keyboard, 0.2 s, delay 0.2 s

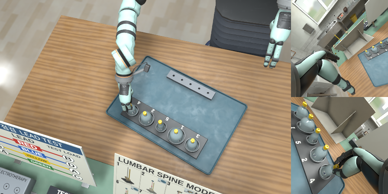R -171 1015 440, 0 100 0, -18 0 -98, 10, tips 12 27 104, 20 50 105, 5 50 105. L 260 688 443, 0 100 0, 27 0 96, 81, tips 13 10 103, 18 -89 104, 3 -90 105. Camera 1103, -10 90 42, 99 11 0

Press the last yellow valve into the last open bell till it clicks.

R> r15 z30 thumb 0 -7 0 index 0 6 0 middle 0 6 0
